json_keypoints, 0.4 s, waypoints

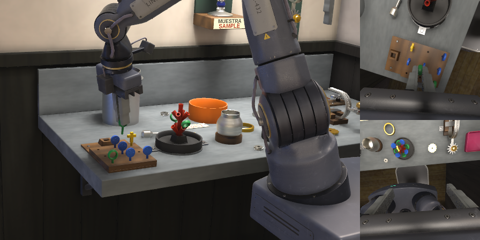R 307 -132 327, 0 0 -100, 0 -100 0, 110. L 398 408 100, 14 -18 -97, -97 -21 -10, 8. Base. Camera -793 911 499, 84 -46 -29, -46 -88 6
{"right": {"points": [307.0, -132.2, 447.4, 306.7, -67.4, 327.3, 306.7, -197.4, 327.6]}, "left": {"points": [381.1, 429.3, 217.1, 384.2, 405.0, 98.8, 411.0, 410.8, 101.5]}, "base": [0.0, 0.0, 0.000]}

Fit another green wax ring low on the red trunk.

{"right": {"points": [306.8, -132.3, 447.4, 306.6, -67.5, 327.3, 306.6, -197.5, 327.5]}, "left": {"points": [369.3, 332.5, 254.2, 401.6, 325.4, 138.4, 417.2, 336.6, 143.8]}, "base": [0.0, 0.1, 0.000]}
